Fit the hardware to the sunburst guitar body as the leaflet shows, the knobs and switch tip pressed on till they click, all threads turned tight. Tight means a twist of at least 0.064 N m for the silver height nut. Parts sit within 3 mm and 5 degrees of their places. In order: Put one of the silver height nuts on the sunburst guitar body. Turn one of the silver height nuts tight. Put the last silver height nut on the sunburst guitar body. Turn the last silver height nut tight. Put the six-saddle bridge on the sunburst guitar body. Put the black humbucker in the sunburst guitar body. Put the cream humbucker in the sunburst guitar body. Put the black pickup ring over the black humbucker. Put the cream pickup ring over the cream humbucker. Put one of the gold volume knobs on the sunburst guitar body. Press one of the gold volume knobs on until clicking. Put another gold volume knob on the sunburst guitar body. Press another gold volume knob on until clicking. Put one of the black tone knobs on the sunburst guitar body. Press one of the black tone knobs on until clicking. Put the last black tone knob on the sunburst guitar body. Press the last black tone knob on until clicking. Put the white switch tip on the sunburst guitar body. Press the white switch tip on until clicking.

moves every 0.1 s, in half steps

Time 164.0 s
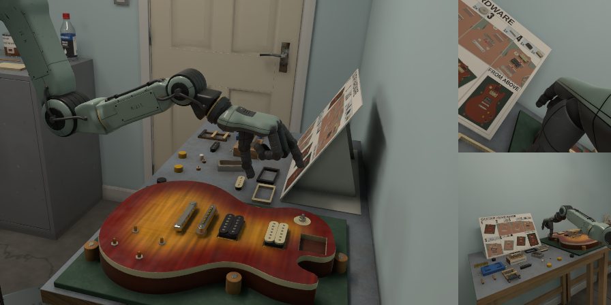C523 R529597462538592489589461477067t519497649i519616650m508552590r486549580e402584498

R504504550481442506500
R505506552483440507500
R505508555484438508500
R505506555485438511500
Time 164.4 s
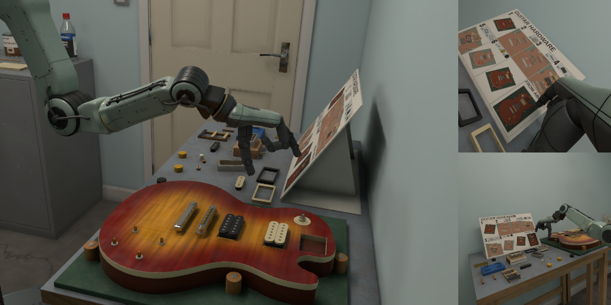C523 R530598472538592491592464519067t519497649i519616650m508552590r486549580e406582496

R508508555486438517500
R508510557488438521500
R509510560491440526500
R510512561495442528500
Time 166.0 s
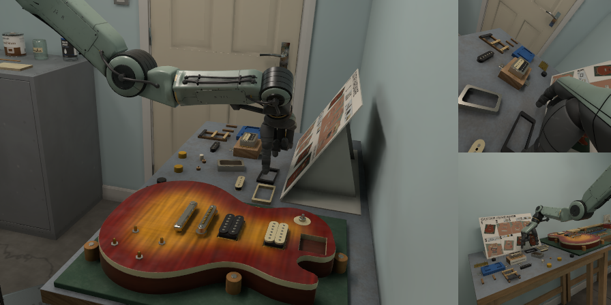C523 R533613506499600500532500595067t519497649i519615650m508552590r486549580e444555493

R498530499500498500500
R498528499
R500522500
R500514500
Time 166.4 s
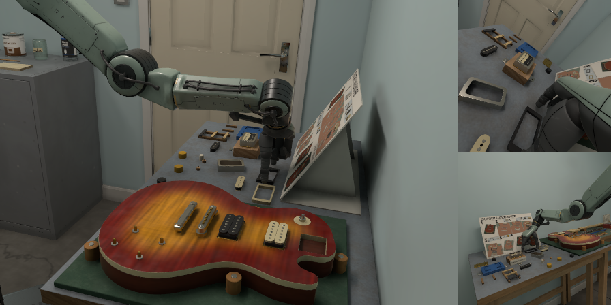C523 R532619505499600500531500595067t519497649i519615650m508552590r486549580e445555493

R500506503
hold
R501500506
R503500510
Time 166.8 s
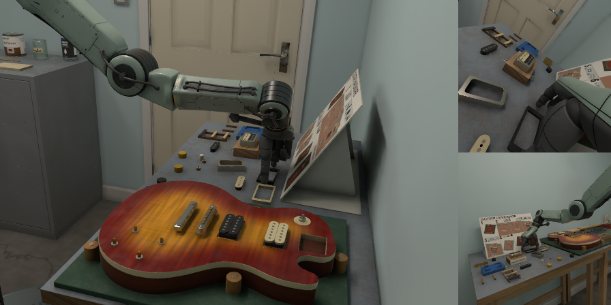C523 R533620506499600500531500595067t519497649i519615650m508552590r486549580e445555494

R503500510
R503498510
hold
hold
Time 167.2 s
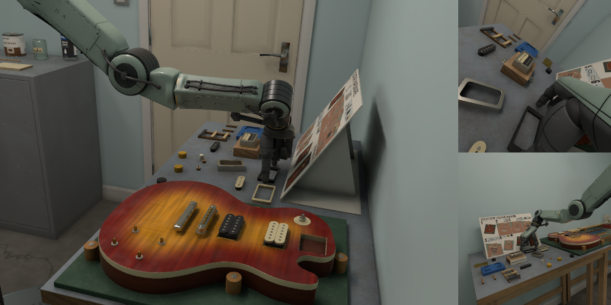C523 R533620508499600500531500595067t519497649i519615650m508552590r486549580e445554494

R500500500
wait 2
R498502496
R497504490
R497504493
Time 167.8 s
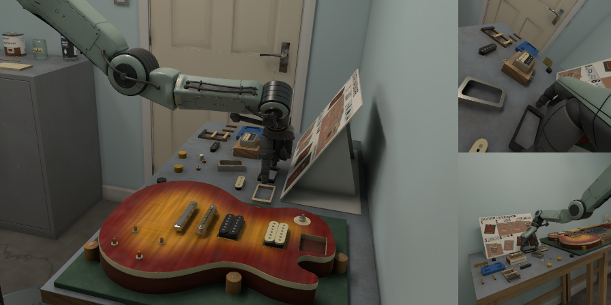C523 R533620507499600500531500595067t519497649i519615650m508552590r486549580e445554494

R500506497
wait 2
Rt500502500i500499500
Rt500505500i500496500
hold
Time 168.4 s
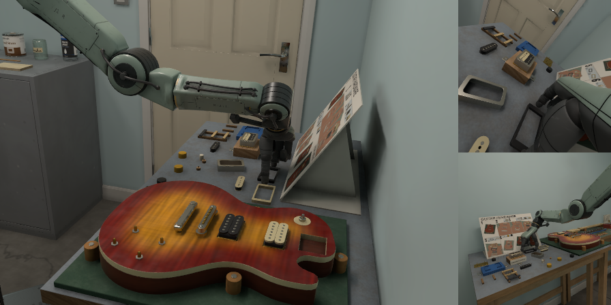C523 R533621506500600500531500595064t519500648i519614650m508552590r486549580e445554494

Rt500506500i500495500
Rt500506500i500495500
Rt500506500i500495500
Rt500506500i500494500
Rt500506500i500494500
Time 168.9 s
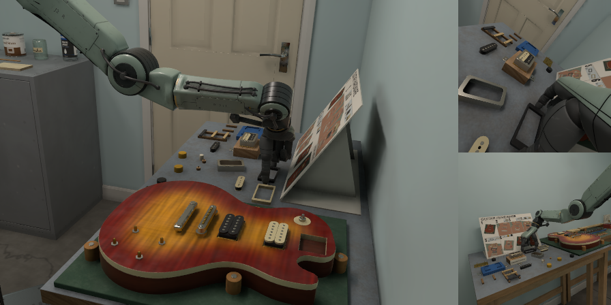C523 R533621506500600500531500595058t519504648i519610649m508552590r486549580e445554494

Rt500503501i500497501
Rt501507501i501494501m500500498r500500498
Rt501511501i501490501m500499496r500500496
hold
Rt500510500m500500496r500500496
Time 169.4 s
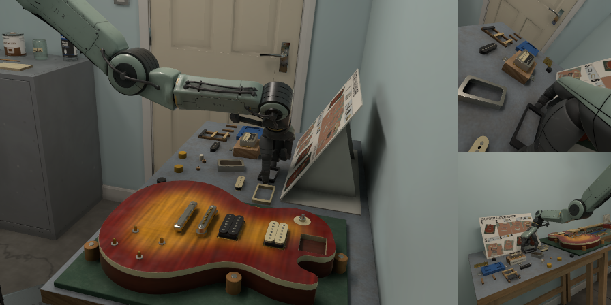C523 R533620506500600500531500595056t519505649i520609650m508551586r486549576e445554494

Rm500500496r500500497
hold
Rm500500496r500501497
hold
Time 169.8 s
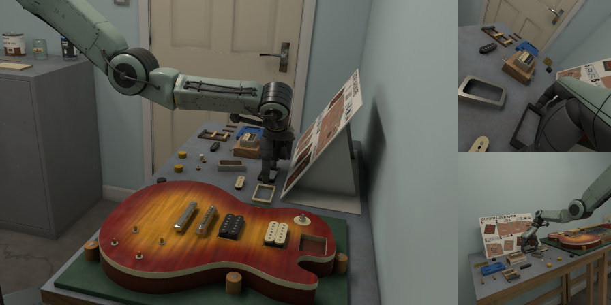C523 R533620506500600500531500595056t519505649i519609650m508552581r486549572e445554494

R499504502m500500496r500501497
R499500502t500508500m500500496r500501497
R500496500i500492500m500501497r500501497
R500488500
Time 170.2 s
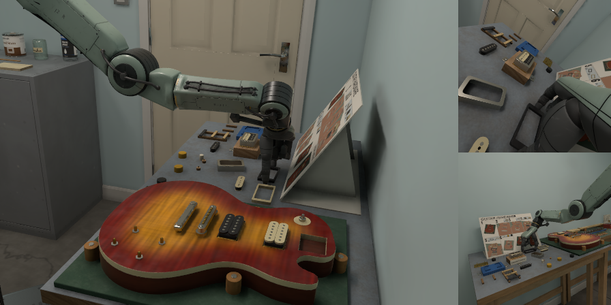C523 R533620507499600500531500595056t519505649i520609650m508552577r486551569e445554494

R500482500i500493501m500502499r500501499
R500480497500500497500t501508500
R500480490500504497500i501493501
R495474479500514493500t501507501
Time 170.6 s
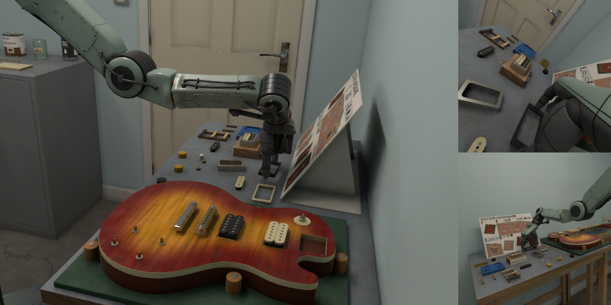C523 R533615505502600500534500594057t520505648i519609650m508554576r486552568e444556494

R492466470502522487500
R489466463503528482500
R487470459502534480500
R484476457502538480500
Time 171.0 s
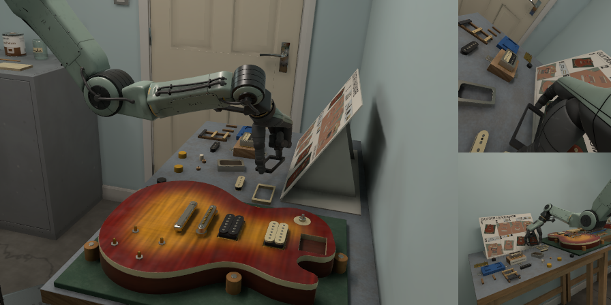C523 R531608496516599499554492584057t520505649i520609650m508554576r486552568e431567492

R482478453503546478500
R479478446507554476500
R477480442510558475500t500507500m500500501r500500501
R479482443512558476500
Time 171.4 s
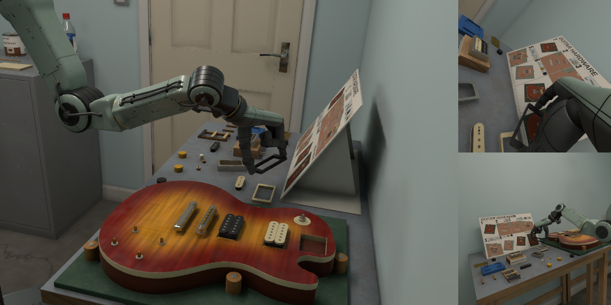C523 R527603484532595495580476555057t520505649i520609650m508554577r486552569e413579494

R481486444513560482500
R482488443516562487500
R483490444517562490500
R482492446517560493500
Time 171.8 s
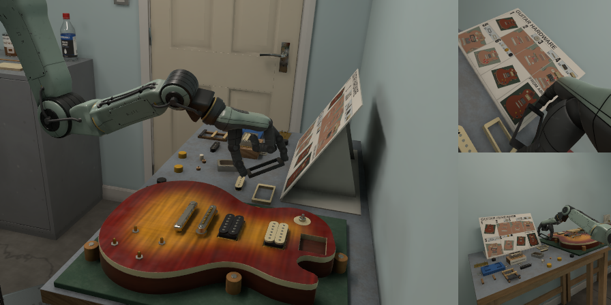C523 R523600472537593491593464509057t520505649i520609650m508554577r486552569e399585498

R484492447519560494500
R484492450519560494500
R484492450516560494500
R484494450516560494500
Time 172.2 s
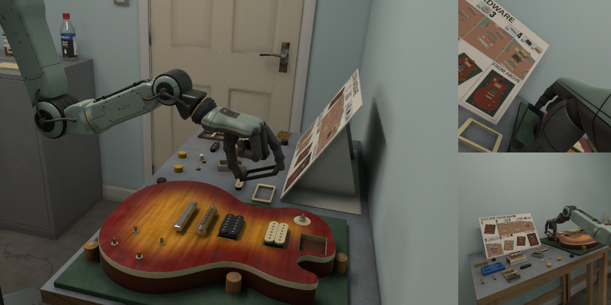C523 R520599462536592489587462468057t520505649i520609650m508554577r486552569e395586501

R484494450517560493500
R484496447519560494500
R483496444518562496500
R485496442517562500500
